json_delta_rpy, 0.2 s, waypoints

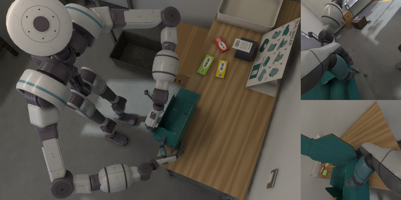R 590 -94 855, -19 96 -19, 93 11 -36, 85, tips 12 8 152, 29 113 154, 6 115 154. L 447 -35 847, 7 0 -100, 6 100 0, 23, tips 21 -36 153, 30 -80 154, 6 -79 154. Base. Camera 783 -402 2535, -23 28 -93, 91 39 -11

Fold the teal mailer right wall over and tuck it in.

{"right": {"position": {"x": -1.7, "y": -0.7, "z": -11.0}, "rotation": {"roll": 0.0, "pitch": -1.1, "yaw": 0.2}, "grip": 0.69, "thumb": {"thumb_x": -13.1, "thumb_y": 1.2, "thumb_z": -2.0}, "index": {"index_x": 0.0, "index_y": 0.2, "index_z": 0.0}, "middle": {"middle_x": 0.0, "middle_y": -1.8, "middle_z": 0.0}}, "left": {"position": {"x": 2.1, "y": 0.1, "z": 0.7}, "rotation": {"roll": 0.2, "pitch": 0.0, "yaw": 0.3}, "grip": 0.20, "thumb": {"thumb_x": 0.0, "thumb_y": 0.3, "thumb_z": -0.6}, "index": {"index_x": 0.0, "index_y": -0.1, "index_z": 0.0}, "middle": {"middle_x": -1.0, "middle_y": -1.9, "middle_z": 0.9}}, "base": {"forward": 0.2, "left": 0.0, "turn_left": 0.0}}
